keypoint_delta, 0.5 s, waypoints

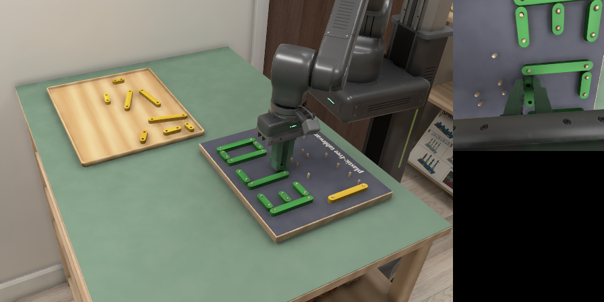R 137 610 798, 0 100 0, -88 0 -47, 13. Base. Camera 654, 2 59 81, 100 -3 0

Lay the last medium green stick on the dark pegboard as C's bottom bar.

R500510500510500505490500495 B500500500
